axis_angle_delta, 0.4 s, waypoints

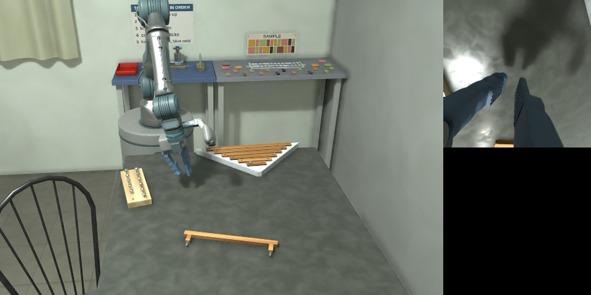R 536 -89 827, 11 20 -97, 50 84 23, 19. Base. Camera 1700 -596 1584, -77 43 -46, 48 88 0

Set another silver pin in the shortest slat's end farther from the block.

position: 0.7 -16.2 -1.2; rotation: 0.17 -0.17 0.97 5.4
base: 0.0 0.0 0.0
